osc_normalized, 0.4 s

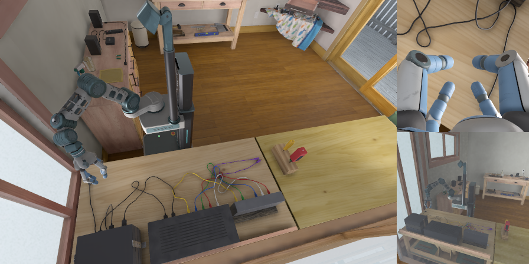R 399 503 129, -27 47 -84, 91 -16 -38, 49, tips 0 -34 158, 34 0 158, 0 34 158, -34 0 157. Base. Camera 32 959 1083, -19 -54 -82, -97 25 7

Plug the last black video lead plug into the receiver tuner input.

[0.187, -0.259, -0.072, -0.170, -0.143, 0.395, 0.39, 0.000, 0.000, 0.000, 0.000, 0.000, 0.000, 0.000, 0.000, 0.000, 0.000, 0.000, 0.000, 0.000, 0.000, 0.000]
